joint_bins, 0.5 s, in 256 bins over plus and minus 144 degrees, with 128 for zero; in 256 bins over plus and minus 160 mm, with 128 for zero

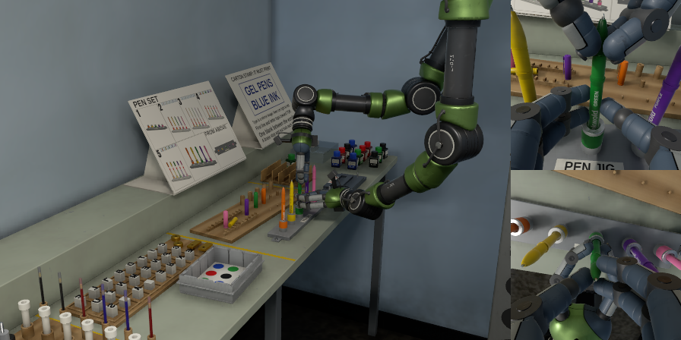R joints -25 17 77 39 -89 99, 509 48 989, -1 -2 -100, 28 -96 2, 0, tips 0 -10 146, 12 9 147, -12 4 145. L joints -26 -9 63 -30 31 120, 508 47 924, 98 -1 -18, -1 -100 0, 7, tips 0 12 146, 12 -12 147, -12 -12 146. Torso joints 831. Base. Camera -114 1621 1545, 42 -85 -30, -90 -44 0

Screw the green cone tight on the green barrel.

123 123 135 104 148 178 0 128 128 128 128 128 128 128 128 128 128 128 128 128 128 128 0 128 128 128 128 128 128 128 128 128 128 128 128 128
